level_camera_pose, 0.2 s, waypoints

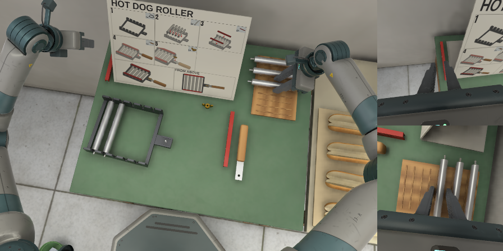R 299 1034 465, -30 95 10, 17 -5 98, 33. L -322 896 542, 22 87 45, 97 -17 -15, 23. Base. Camera 1911, -1 96 30, 100 1 0
R575759366470595510517495598033 L419724386522587545597483485023 B500500500

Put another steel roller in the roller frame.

R575759366470595509516495599011
